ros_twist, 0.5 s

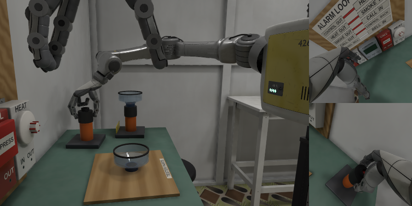R 723 -392 124, 0 -1 -100, 100 1 0, 55, tips 13 16 134, 26 87 136, 7 87 135, -11 43 71. L 636 259 348, 0 0 -100, -100 0 0, 104, tips 9 10 133, 25 -112 135, 7 -113 135, -11 -113 131. Base. Camera 639 525 347, -21 -96 -19, -98 22 1

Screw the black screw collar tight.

right_twist: {linear: {x: -0.001, y: 0.000, z: -0.001}, angular: {x: -0.01, y: 0.01, z: -0.54}}
right_gripper: {position: 0.037}
right_thumb: {thumb_x: 0.002, thumb_y: 0.034, thumb_z: -0.007}
right_index: {index_x: -0.002, index_y: -0.019, index_z: -0.003}
right_middle: {middle_x: -0.001, middle_y: -0.017, middle_z: -0.004}
right_ring: {ring_x: 0.000, ring_y: 0.000, ring_z: -0.009}
left_twist: {linear: {x: 0.000, y: 0.000, z: 0.000}, angular: {x: 0.00, y: 0.00, z: 0.00}}
left_gripper: {position: 0.104}
left_thumb: {thumb_x: 0.000, thumb_y: 0.000, thumb_z: 0.000}
left_index: {index_x: 0.000, index_y: 0.000, index_z: 0.000}
left_middle: {middle_x: 0.000, middle_y: 0.000, middle_z: 0.000}
left_ring: {ring_x: 0.000, ring_y: 0.000, ring_z: 0.000}
cmd_vel: {linear: {x: 0.000, y: 0.000}, angular: {z: 0.000}}
